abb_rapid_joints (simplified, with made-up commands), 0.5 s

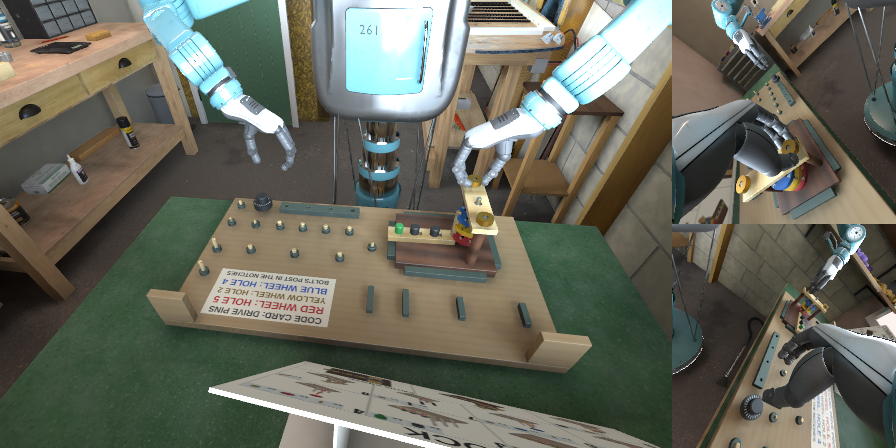R joints 71 62 -79 104 103 -55 -48, 437 -222 939, 0 0 -100, 18 98 0, 52, tips 15 13 124, 24 80 125, 7 80 125. L joints 96 49 -109 92 124 -48 -62, 477 184 947, 0 0 -100, -4 100 0, 17, tips 15 -32 124, 23 -65 125, 5 -62 124. Torso joints 342. Base. Camera 1029 8 1306, -74 -12 -66, -14 99 -3
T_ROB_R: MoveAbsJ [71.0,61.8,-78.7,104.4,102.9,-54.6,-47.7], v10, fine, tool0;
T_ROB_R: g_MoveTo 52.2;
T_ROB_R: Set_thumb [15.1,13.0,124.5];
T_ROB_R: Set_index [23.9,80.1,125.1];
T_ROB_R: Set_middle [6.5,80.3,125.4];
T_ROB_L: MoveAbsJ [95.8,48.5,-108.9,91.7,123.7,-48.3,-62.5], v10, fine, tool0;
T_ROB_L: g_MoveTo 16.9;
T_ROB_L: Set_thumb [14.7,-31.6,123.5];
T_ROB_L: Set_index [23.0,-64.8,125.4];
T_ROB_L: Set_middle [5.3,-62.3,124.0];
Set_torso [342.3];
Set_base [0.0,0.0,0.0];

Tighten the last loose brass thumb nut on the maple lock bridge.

T_ROB_R: MoveAbsJ [70.8,61.7,-78.8,104.3,102.8,-54.4,-47.7], v10, fine, tool0;
T_ROB_R: g_MoveTo 52.3;
T_ROB_R: Set_thumb [15.3,12.1,124.4];
T_ROB_R: Set_index [23.9,80.3,125.1];
T_ROB_L: MoveAbsJ [90.2,28.1,-101.6,62.3,126.4,-91.2,-116.4], v300, fine, tool0;
T_ROB_L: g_MoveTo 2.4;
T_ROB_L: Set_thumb [17.4,-50.0,117.2];
T_ROB_L: Set_index [21.8,-52.1,121.4];
T_ROB_L: Set_middle [5.8,-54.8,121.1];
Set_torso [344.4];
Set_base [0.1,0.1,0.0];
